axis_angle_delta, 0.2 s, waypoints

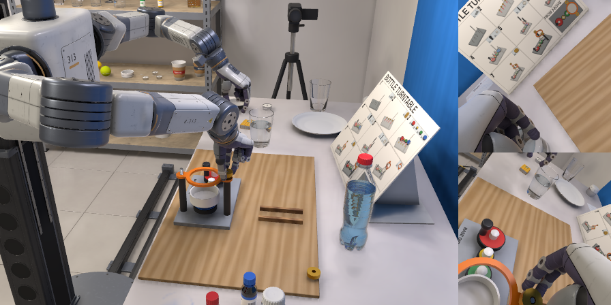R 493 -71 144, -5 1 -100, 28 96 -1, 19, tips 15 30 124, 25 63 126, 6 65 125, -10 41 57, -22 41 51. L 469 308 153, 0 0 -100, -99 14 0, 14, tips 15 -26 124, 15 -68 126, 6 -43 74, -9 -40 66, -21 -39 59. Camera 632 -1004 689, -13 88 -46, 99 14 0

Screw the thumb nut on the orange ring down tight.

right position: 0.0 -0.1 0.0; rotation: 0.00 0.00 -1.00 16.0; gripper: 0.5; thumb: 0.4 2.4 -1.0; index: -0.3 -1.4 -0.5; middle: 0.0 -1.1 -0.5; ring: -0.1 0.1 -0.1; little: 0.0 0.0 0.0
left position: 0.0 0.0 0.0; gripper: 1.4; thumb: 0.0 -0.1 0.0; index: 0.0 0.0 0.0; middle: 0.0 0.0 -0.1; ring: 0.0 0.0 0.0; little: 0.0 0.0 0.0
